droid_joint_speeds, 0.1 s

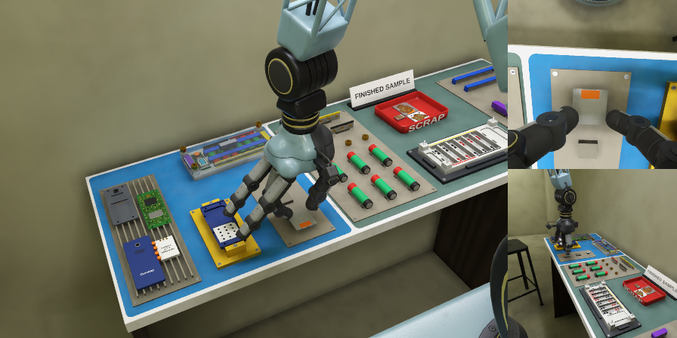R joints 12 39 11 125 -19 17 -76, 575 -20 45, 0 2 -100, 0 100 2, 28, tips 0 -27 176, 30 124 158, 0 25 178, -30 124 157. Torso joints 549. Base. Camera -24 287 670, 73 -28 -62, -40 -91 -7

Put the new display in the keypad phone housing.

[0.00, 0.05, -0.02, -0.02, -0.02, -0.03, 0.00, 0.81, 0.000, 0.000, 0.000, 0.000, 0.000, 0.000, 0.000, 0.000, 0.000, 0.000, 0.000, 0.000, -0.001, 0.000, 0.000, 0.00]
